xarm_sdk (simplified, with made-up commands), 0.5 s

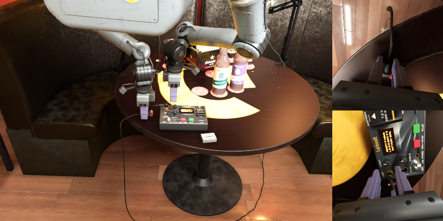R 351 -54 864, 0 0 -100, -98 -21 0, 34. L 308 65 775, 0 0 -100, 98 21 0, 23. Camera -668 -276 1510, 80 20 -57, 25 -97 1
right.set_servo_cartesian([351.2, -54.0, 863.5, 180.0, 0.3, -77.7])
right.set_gripper_position(307)
left.set_servo_cartesian([307.8, 64.8, 775.3, -179.8, 0.1, 101.9])
left.set_gripper_position(204)

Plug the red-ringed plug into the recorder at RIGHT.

right.set_servo_cartesian([351.0, -53.7, 863.2, 180.0, 0.2, -77.7])
left.set_servo_cartesian([307.8, 65.2, 774.8, -179.8, 0.1, 101.9])
left.set_gripper_position(0)
